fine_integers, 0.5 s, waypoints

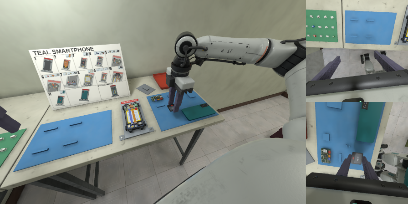R 402 -289 69, 1 0 -100, -98 17 -1, 40. L 418 249 208, 0 0 -100, 0 -100 0, 128. Head -28 42. Camera 143 -40 406, 65 -35 -67, -48 -88 0
40174,-28942,6914,-20141,24019,-36,4047,41832,24885,20796,31398,27,5,12800,-4971,7334

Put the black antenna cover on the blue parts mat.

38313,-31093,2162,-20085,24096,2,3787,41839,24868,20789,31414,23,12,12800,-4963,7335
